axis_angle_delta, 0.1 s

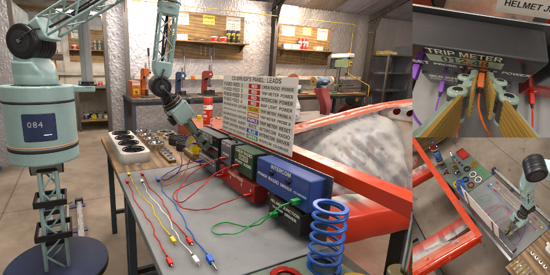R 338 669 148, 1 61 -80, 100 -1 0, 14. Camera 1513 122 483, -88 42 -23, 43 91 1

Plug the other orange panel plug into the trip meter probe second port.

position: -0.1 0.1 -0.1; rotation: 1.00 -0.10 0.00 0.7; gripper: 2.2
